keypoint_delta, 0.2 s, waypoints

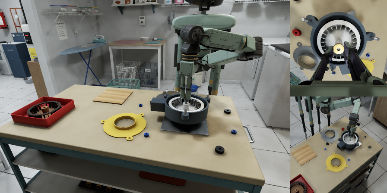R 174 312 693, 0 100 0, -50 0 -86, 29. Base. Camera 456, -1 42 91, 100 3 0

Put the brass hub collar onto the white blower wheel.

R500508500494499492504499509 B500500500
